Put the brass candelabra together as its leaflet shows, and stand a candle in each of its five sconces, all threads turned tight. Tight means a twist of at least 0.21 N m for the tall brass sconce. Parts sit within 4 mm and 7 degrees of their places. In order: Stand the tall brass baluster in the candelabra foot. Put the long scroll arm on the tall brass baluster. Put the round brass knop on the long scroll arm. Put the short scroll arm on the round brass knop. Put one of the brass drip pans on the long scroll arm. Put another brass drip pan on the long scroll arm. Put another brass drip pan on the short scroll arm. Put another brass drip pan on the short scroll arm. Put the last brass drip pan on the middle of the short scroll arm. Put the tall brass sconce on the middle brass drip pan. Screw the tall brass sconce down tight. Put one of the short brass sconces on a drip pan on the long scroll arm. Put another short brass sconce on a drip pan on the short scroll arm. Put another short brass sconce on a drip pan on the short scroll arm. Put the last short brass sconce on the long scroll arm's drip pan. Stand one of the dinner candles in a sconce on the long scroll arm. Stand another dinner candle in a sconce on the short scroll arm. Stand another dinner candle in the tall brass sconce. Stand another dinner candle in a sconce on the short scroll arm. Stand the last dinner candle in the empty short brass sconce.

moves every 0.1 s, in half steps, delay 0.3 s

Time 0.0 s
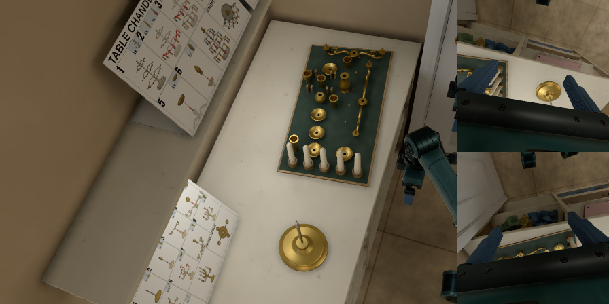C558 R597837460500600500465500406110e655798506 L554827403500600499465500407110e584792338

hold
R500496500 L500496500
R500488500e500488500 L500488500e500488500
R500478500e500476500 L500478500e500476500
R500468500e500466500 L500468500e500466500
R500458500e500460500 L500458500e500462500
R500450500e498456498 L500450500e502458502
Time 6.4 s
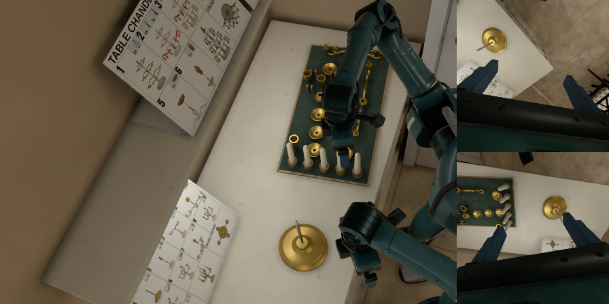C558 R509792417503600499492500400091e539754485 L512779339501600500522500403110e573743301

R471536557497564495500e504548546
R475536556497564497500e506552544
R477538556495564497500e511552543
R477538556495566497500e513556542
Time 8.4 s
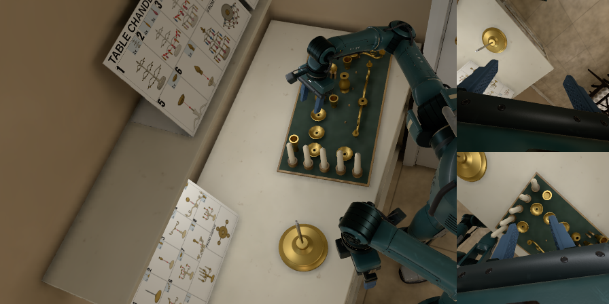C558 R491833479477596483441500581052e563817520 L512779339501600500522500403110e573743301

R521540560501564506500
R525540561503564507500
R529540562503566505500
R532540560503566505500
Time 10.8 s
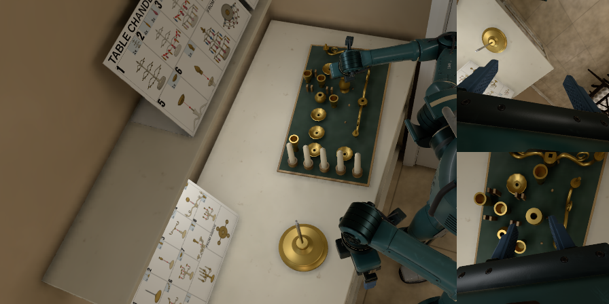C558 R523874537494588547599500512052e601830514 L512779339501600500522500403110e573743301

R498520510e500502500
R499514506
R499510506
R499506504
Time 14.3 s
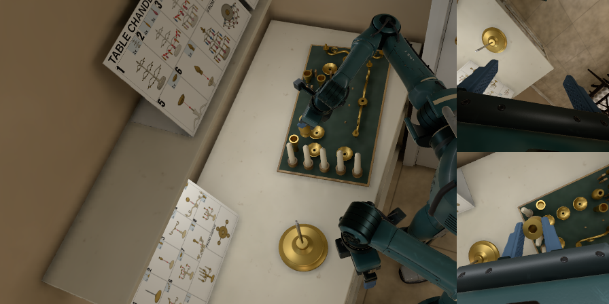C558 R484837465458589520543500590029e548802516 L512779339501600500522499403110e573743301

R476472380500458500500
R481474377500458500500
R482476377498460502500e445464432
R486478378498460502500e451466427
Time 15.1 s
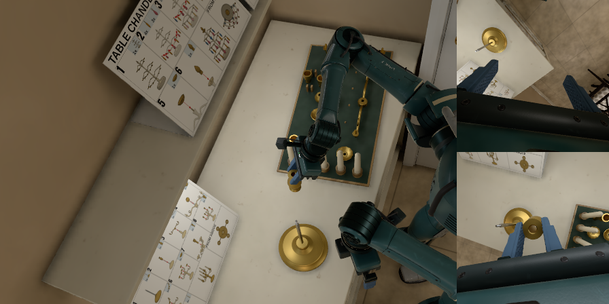C558 R474827416454589494486500599029e519782489 L512779339501600500522499403110e573743301

R499498459500486500500
R498498481500492502500
R499498496
hold
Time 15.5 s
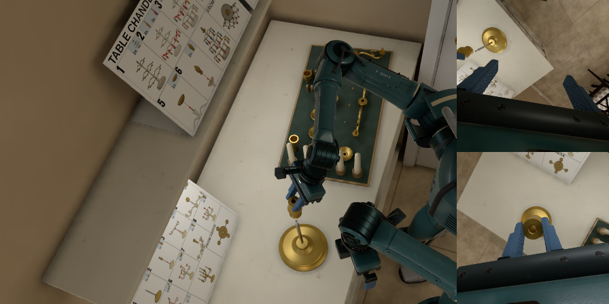C558 R474824394457589483462500593029e512779476 L512779339501600500522499403110e573743301

hold
R500498500
R498500498498500498500
R499504496497500495500
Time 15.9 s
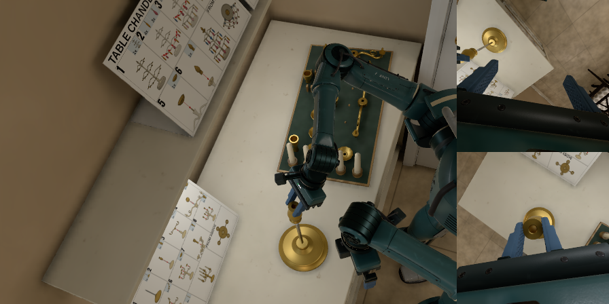C558 R474825390458588481457499591029e512779475 L512779339501600500522499403110e573743301

R499506496
R501508496498500498500
R500508498
R502508500
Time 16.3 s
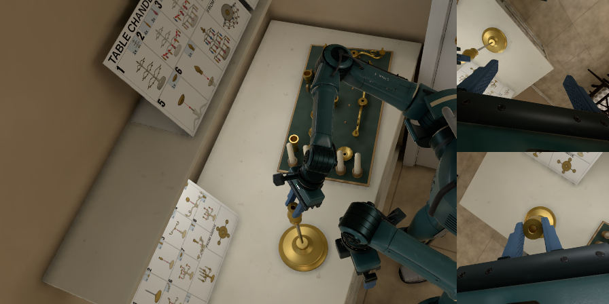C558 R473826390460589480458502591029e511780475 L512779339501600500522499403110e573743301

R502508500
R500508500
R500506500
R500508500
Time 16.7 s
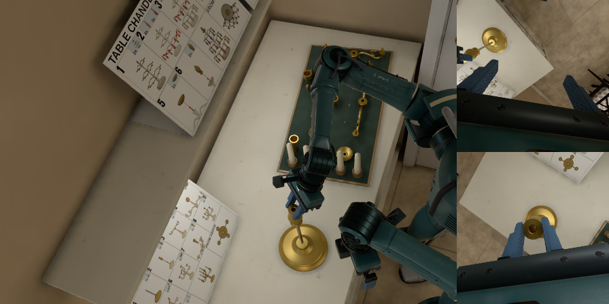C558 R473828389460589479458502591029e511781475 L512779339501600500522499403110e573743301

R502508500
R502508500
R500506500
R500506500
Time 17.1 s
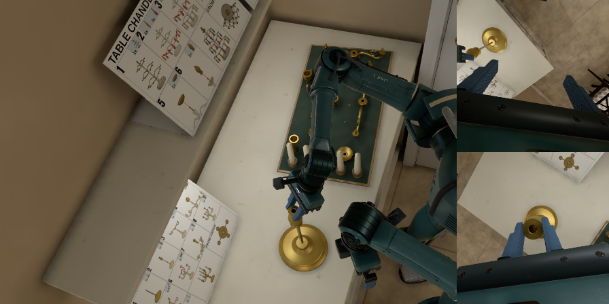C558 R473830389460589479458502591029e510782475 L512779339501600500522500403110e573743301

R500508500
R502508500
R502508500
R500508500
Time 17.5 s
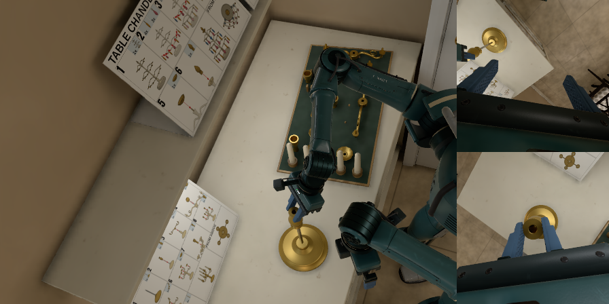C558 R473832389460589479458502591029e510783475 L512779339501600500522500403110e573743301

R500508500
R500506500
R500502500
hold
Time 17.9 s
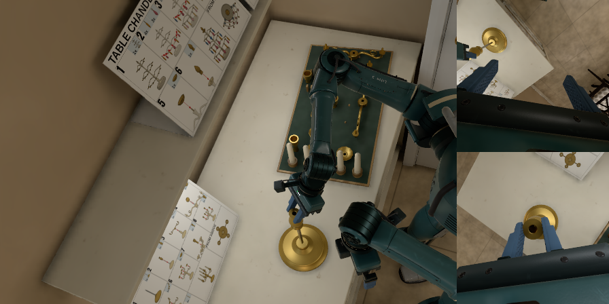C558 R473835389460589479458502591029e510784475 L512779339501600500522499403110e573743301

hold
R500520500
R500542500
R500558500e493518496
R502562500
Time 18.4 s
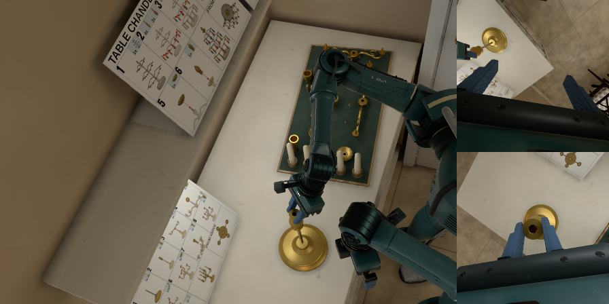C558 R473836389461589479458502591029e509784475 L512779339501600500522499403110e573743301

R502564500
R502566500
R500564500
R502564500
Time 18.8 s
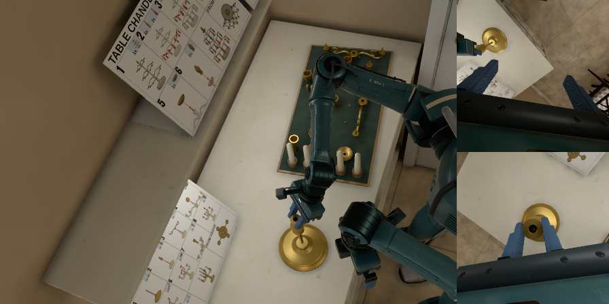C558 R473848389460589479458502591029e508789474 L512779339501600500522499403110e573743301

R500560500e492528490
R500558500e492524488
R502544500e495520495
R502530500e497516495
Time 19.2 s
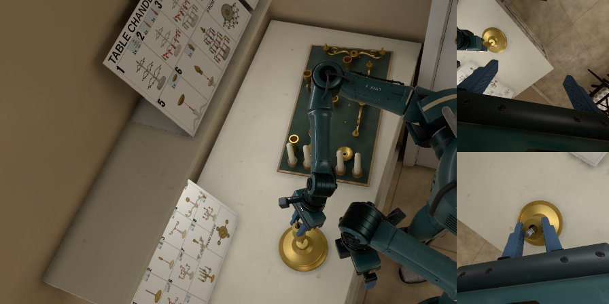C558 R473863389460589479457502590029e506796473 L512779339501600500522499403110e573743301

R502518500e497512493
R500512500e498506498
R500506500
hold
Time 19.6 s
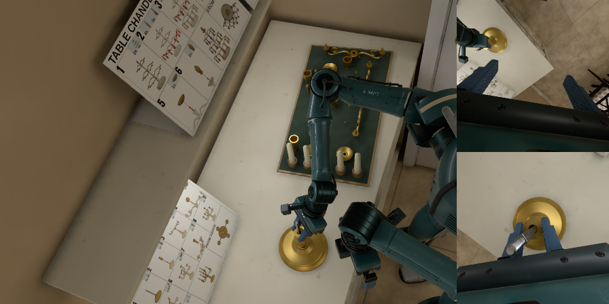C558 R473873389461589479458503590029e504801472 L512779339501600500522499403110e573743301

hold
R500500500500500500513
hold
hold
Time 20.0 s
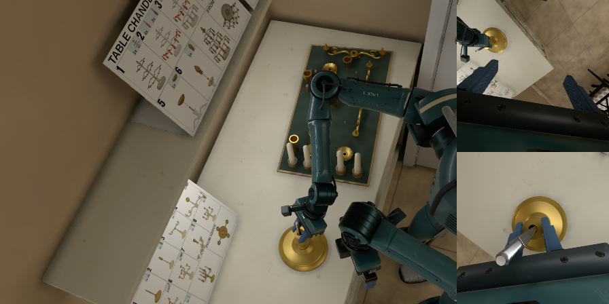C558 R473875389460589479457502590029e504802471 L512779339501600500522499403110e573743301

hold
R505490503
R513468507
R516438510
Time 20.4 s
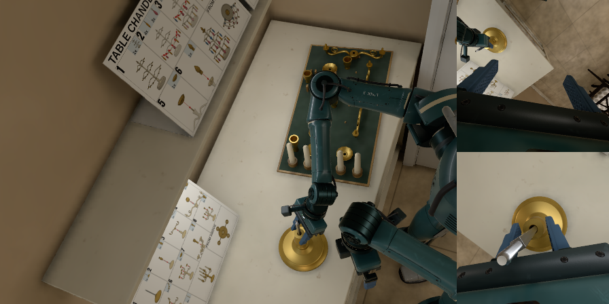C558 R473875389460589479457502590042e504802471 L512779339501600500522500403110e573743301

R514410511
R512392519500498500500e524444528
R518388531500494500500
R526392549500492500497
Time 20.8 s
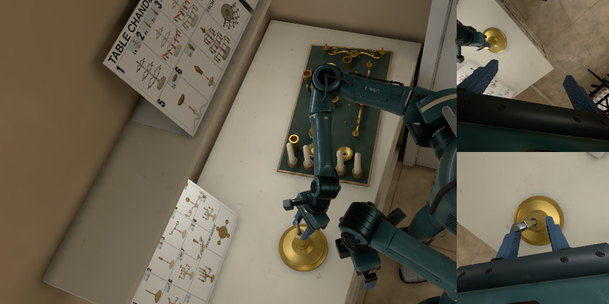C558 R476865391460589479458502590042e506798474 L512779339501600500522500403110e573743301

R534406567502488500500
R541426583502484500500
R546450596500482498500
R552472606500482498500
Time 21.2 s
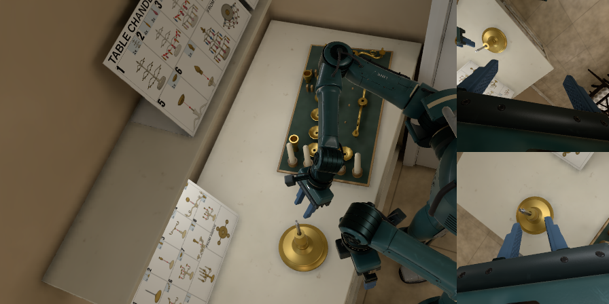C558 R480841399460589477453502588039e513788484 L512779339501600500522500403110e573743301

R553490610500480500500
R553506612500480500500
R553518612502480500500
R553528610502480498500
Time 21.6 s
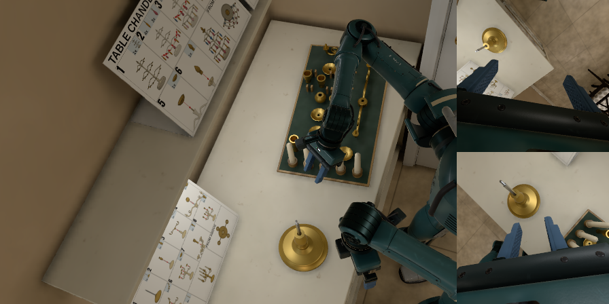C558 R490831421463589472442502581039e531792504 L512779339501600500522500403110e573743301

R552534608500480498500e635588528
R552540608500480500500e634584507
R550544606500480500500e627578492
R550548606502482498500e619566482
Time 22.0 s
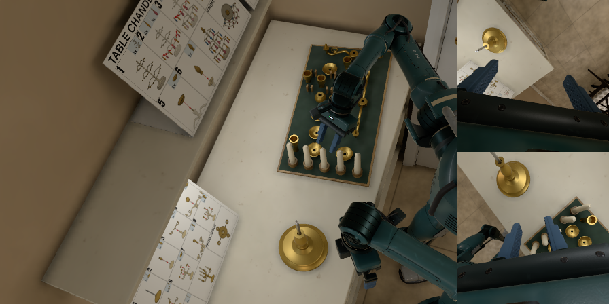C558 R500834442467589468432501573039e559808520 L512779339501600500522500403110e573743301

R551552604502482500500e607554471
R549556603500482500500e594544466
R549558603500482500500e578534464
R549562601502482498500e562524469
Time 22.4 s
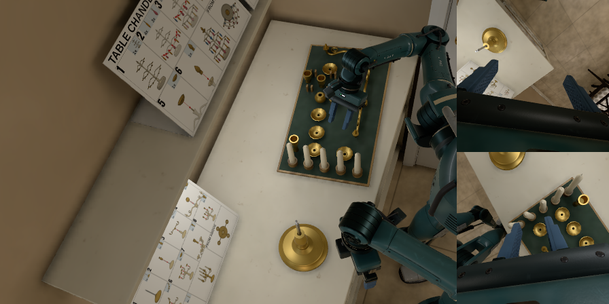C558 R512845468472588463421500561039e587825519 L512779339501600500522500403110e573743301

R548564599502482498500e552502477
R546564598500482500500e544484485
R546566598500482500500e531482491
R546568596502484500500e519474498
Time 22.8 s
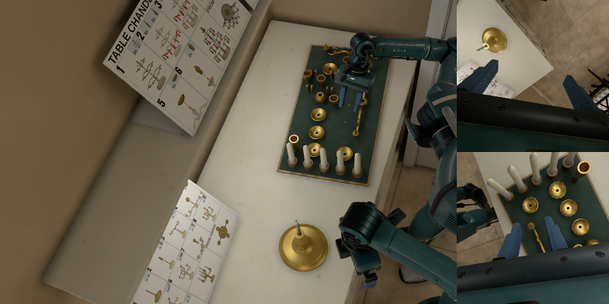C558 R522857491477588459413500550039e605833512 L512779339501600500522500403110e573743301

R544568594502484500500e507476504
R540566585502484500500e495494505
R535560573502486500500
R527550555502490500500
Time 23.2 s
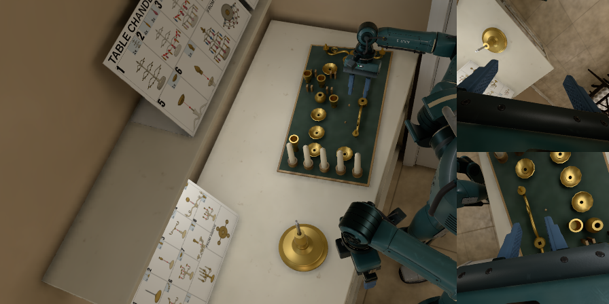C558 R532872512482588456407500538039e612830510 L512779339501600500522500403110e573743301

R516538536502494500500
R508524520502496498500
R503510507
R500502500500500500500
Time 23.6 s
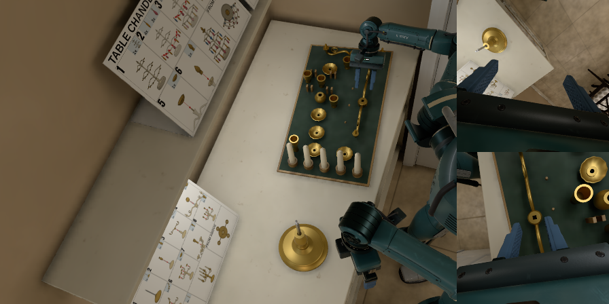C558 R539883526485588455404499529039e611829511 L512779339501600500522500403110e573743301

hold
hold
R495518493
R491536486
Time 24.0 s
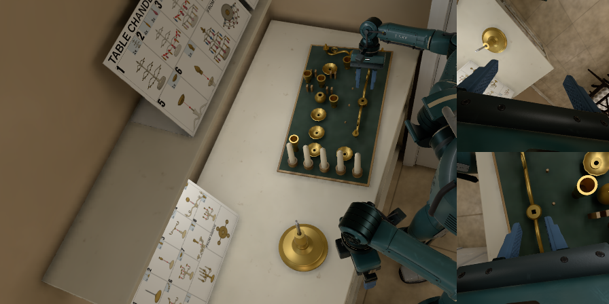C558 R540886528486588455404499528039e609829511 L512779339501600500522500403110e573743301

R490544479502500500500e497520495
R493544478e497522493
R494538480e497516495
R497528487e498510498
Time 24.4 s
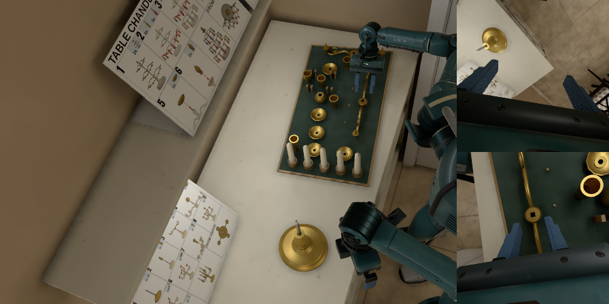C558 R539891526487588455404499528039e609830511 L512779339501600500522500403110e573743301

R498518491e498508498
R497514493
R499512496
R499510496
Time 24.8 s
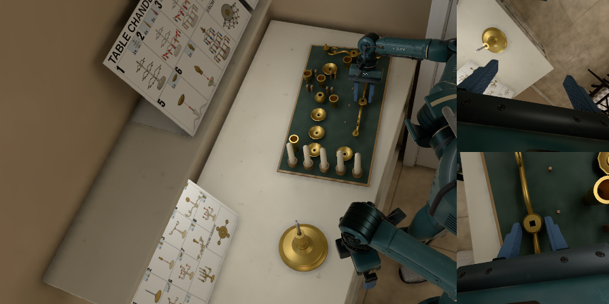C558 R538899522486589456404499528039e609834510 L512779339501600500522500403110e573743301

hold
hold
R500500500500500500461
hold
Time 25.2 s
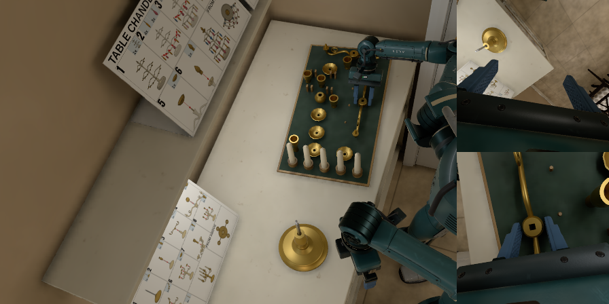C558 R537901521486589456404499528039e609835509 L512779339501600500522499403110e573743301

hold
hold
hold
hold
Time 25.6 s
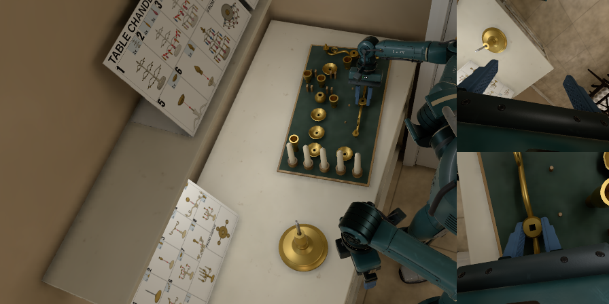C558 R537901521486589456404499528027e609835509 L512779339501600500522500403110e573743301

R500476500
R499446496
R491414484e514480501
R484392470500502500500e512482501
R476390452498506500500
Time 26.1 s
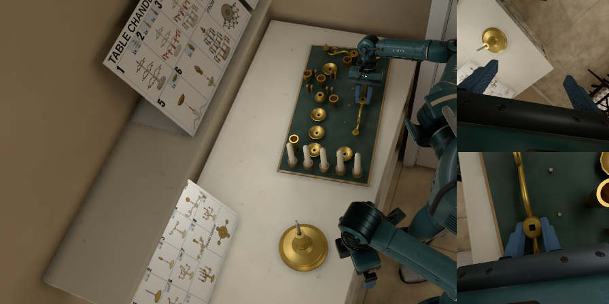C558 R537898521486589456404499528027e609834510 L512779339501600500522499403110e573743301

R467398435498506500500
R460410421498506500500e490486510
R457420410498508500500e479494512
R454428406498508500500e469490518
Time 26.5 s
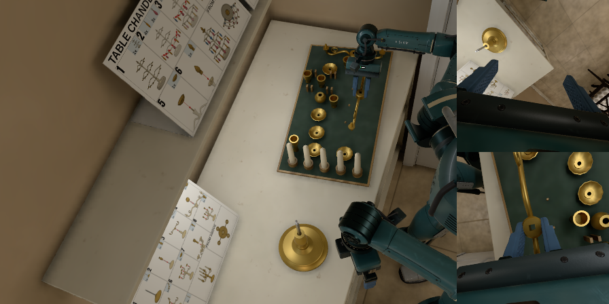C558 R534879515485589456405499530027e612829510 L512779339501600500522499403110e573743301

R451436401498508502500e460488522
R448444396500510502500e445488525
R446450396500510500500e432480530
R446454396498510500500e418476529
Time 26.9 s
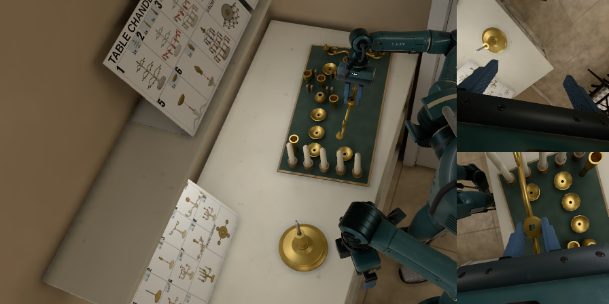C558 R523859493483589457407500537027e608826513 L512779339501600500522499403110e573743301

R446460392498510502500e404470524
R444464391498510502500e391460519
R443468389498510502500e380452512
R441470388500510502500e369446499
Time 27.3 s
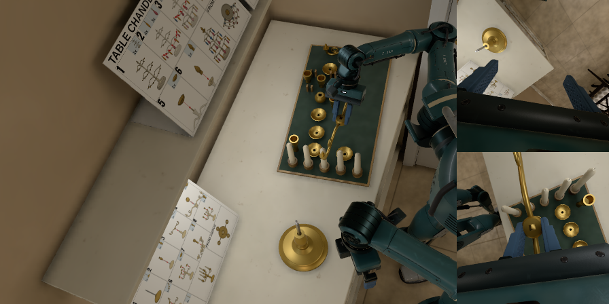C558 R513850472480589458410500543027e593822519 L512779339501600500522499403110e573743301

R443472389500510502500
R441474388498510502500
R439478388498510502500
R440482386500510502500
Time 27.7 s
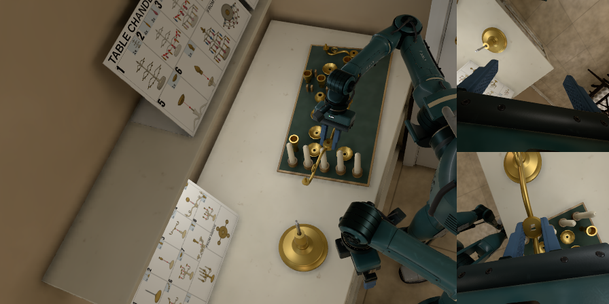C558 R500842444476589460414500551027e567812521 L512779339501600500522499403110e573743301

R440486386500510502500e382448424
R440490386500510502500e393452412
R441492390498512502500e406460405
R448498402498510502500
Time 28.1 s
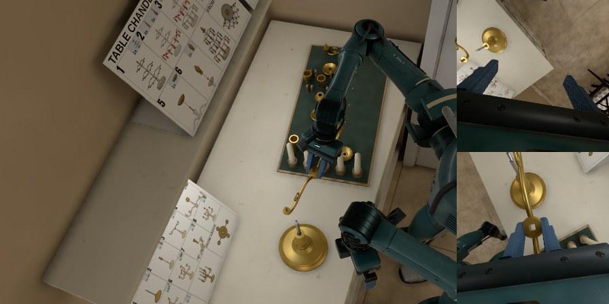C558 R489839419474589462418500557027e538799511 L512779339501600500522499403110e573743301

R455502418499508504500
R466508441500506502500
R477512464500504502500
R487508485
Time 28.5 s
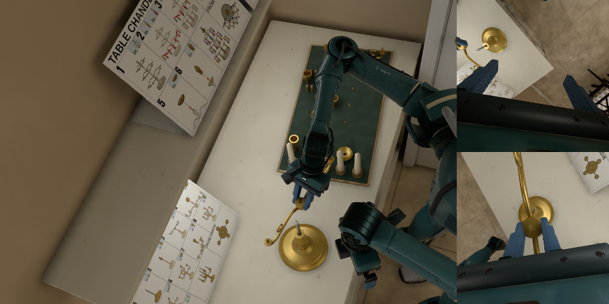C558 R479838399471589464422500563027e517791491 L512779339501600500522499403110e573743301

hold
hold
hold
hold
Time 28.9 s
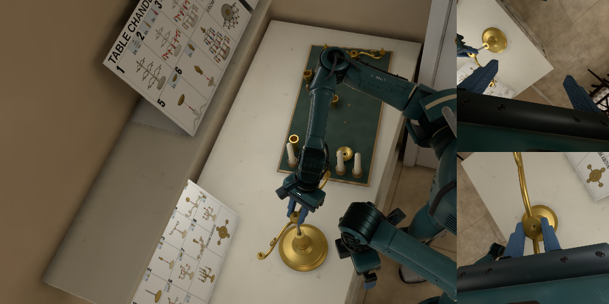C558 R474841389469588464424500565027e511790482 L512779339501600500522499403110e573743301

R500500500
R502506500
R502510500500500498500
R502508500
R500508500
R500508500
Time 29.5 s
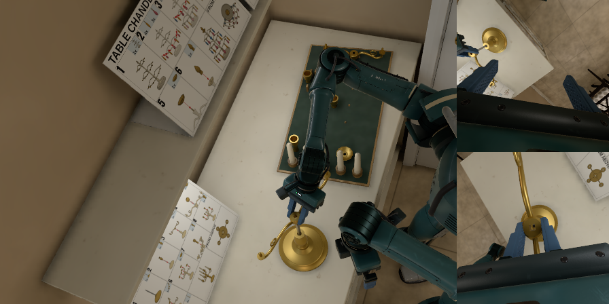C558 R474842389469588464424500565027e511791482 L512779339501600500522499403110e573743301

R500508500
R502508500
R502510500
R500510500
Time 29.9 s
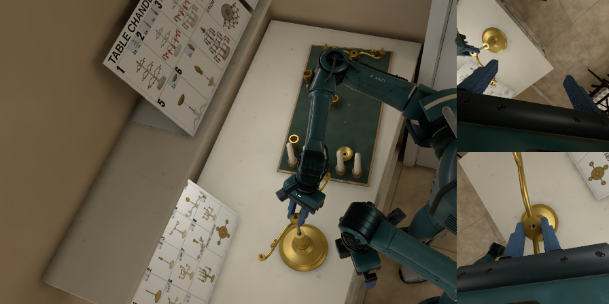C558 R474844389470589465424500565027e511792482 L512779339501600500522500403110e573743301

R500508500
R500508500
R502508500
R502508500
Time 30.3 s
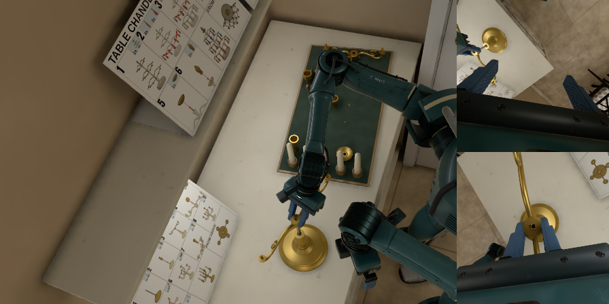C558 R474847389470589465424500565027e510793482 L512779339501600500522500403110e573743301

R500508500
R500508500
R500508500
R500508500
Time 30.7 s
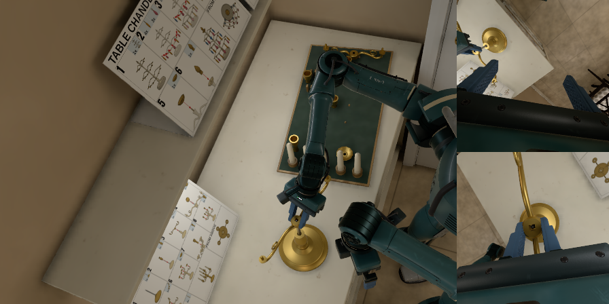C558 R474849389470589465424500565027e510794482 L512779339501600500522500403110e573743301

hold
hold
hold
hold
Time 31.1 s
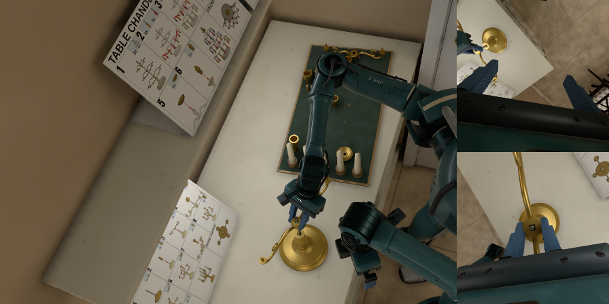C558 R474851389470589465424500565027e510795481 L512779339501600500522500403110e573743301

R502498500
R502496500
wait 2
R502520500e500500500
R502544500
R502560500
R502562500
R502550500
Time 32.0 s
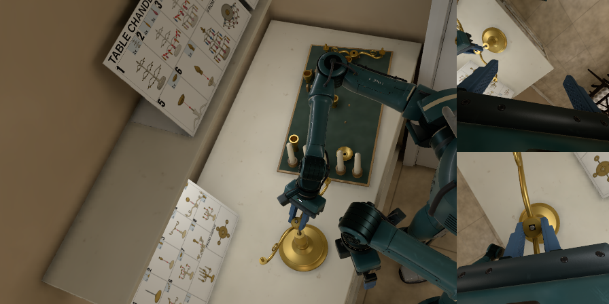C558 R474853389470588465424500565027e510795481 L512779339501600500522500403110e573743301

R502534500
R502524500
R502516500
hold
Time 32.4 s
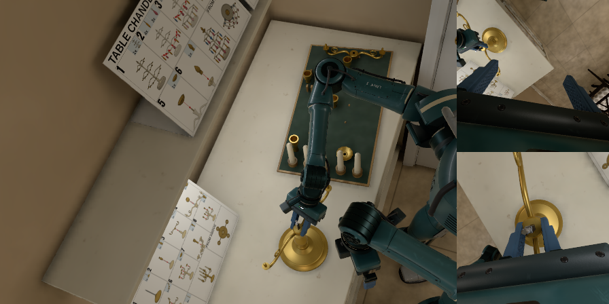C558 R474866389470589465424500565027e508801480 L511779339501600500522499403110e573743301

hold
hold
R502500500500500500511
hold
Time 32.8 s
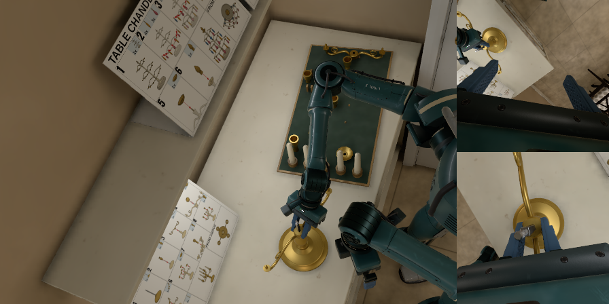C558 R474870389470588464424500565027e508803480 L511779339501600500522499403110e573743301

hold
R500500502
R503490505
R510472512
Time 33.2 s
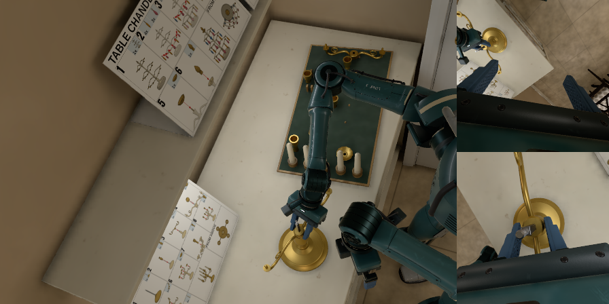C558 R474870389470588464424500565038e508803480 L512779339501600500522499403110e573743301

R512452519
R512438527500496498500e522468530
R513438550503492497520
R517448580507486495500
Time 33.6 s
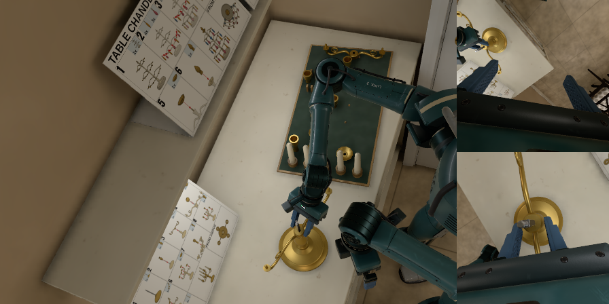C558 R475867391470588465424500565038e509802482 L512779339501600500522500403110e573743301

R522466603510482494500
R524482614510480492500
R525496618510480492500
R525506618510480494500
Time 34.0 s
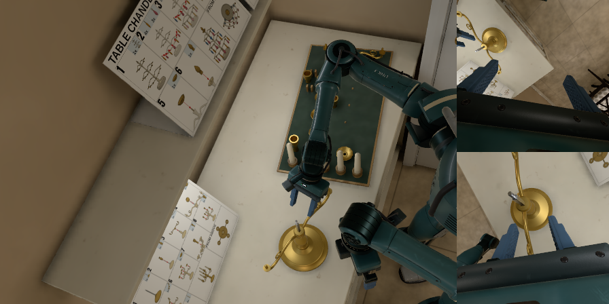C558 R479853405474590465419500559055e517796492 L512779339501600500522500403110e573743301

R524512620512480494500
R524518620512478492500
R523524618512478492500
R522526620513480495500
